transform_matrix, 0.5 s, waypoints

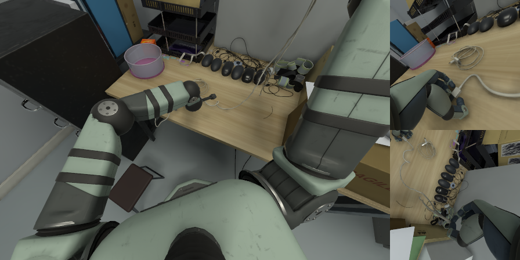R 442 -469 1152, -43 -44 -79, 89 -5 -45, 0, tips 13 33 91, 16 44 92, 5 38 53, -9 36 47. L 533 -169 748, 9 -30 -95, -98 -18 -4, 16, tips 14 -19 90, 14 -60 91, 5 -36 62, -8 -33 55. Camera 115 -24 1283, 45 -16 -88, -33 -94 0
right matrix: -0.155 0.892 -0.425 0.442 0.897 -0.053 -0.438 -0.469 -0.413 -0.450 -0.792 1.152; gripper: 0.000; thumb: 0.013 0.033 0.091; index: 0.016 0.044 0.092; middle: 0.005 0.038 0.053; ring: -0.009 0.036 0.047
left matrix: 0.160 -0.983 0.092 0.533 -0.938 -0.180 -0.297 -0.169 0.309 -0.039 -0.950 0.748; gripper: 0.016; thumb: 0.014 -0.019 0.090; index: 0.014 -0.060 0.091; middle: 0.005 -0.036 0.062; ring: -0.008 -0.033 0.055

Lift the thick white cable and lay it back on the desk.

right matrix: -0.155 0.891 -0.426 0.443 0.897 -0.053 -0.438 -0.469 -0.413 -0.450 -0.792 1.151; thumb: 0.016 0.042 0.086; index: 0.018 0.037 0.088; middle: 0.005 0.037 0.054; ring: -0.009 0.035 0.048
left matrix: 0.151 -0.985 0.082 0.534 -0.938 -0.169 -0.303 -0.169 0.312 -0.032 -0.950 0.748; gripper: 0.010; thumb: 0.014 -0.024 0.090; index: 0.014 -0.055 0.091; ring: -0.008 -0.034 0.055
